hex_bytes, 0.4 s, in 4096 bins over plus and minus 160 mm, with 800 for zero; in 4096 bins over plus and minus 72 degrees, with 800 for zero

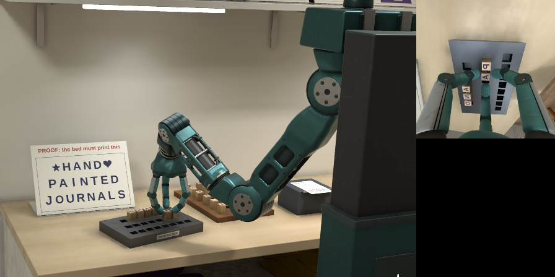R -81 589 1768, 0 100 2, 19 2 -98, 28, tips 0 -22 152, 19 11 152, -19 11 152. Base. Camera 649, 1 22 98, 100 -5 0

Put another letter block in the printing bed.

9625297467F8805850D09800800800800800800800800800800800800
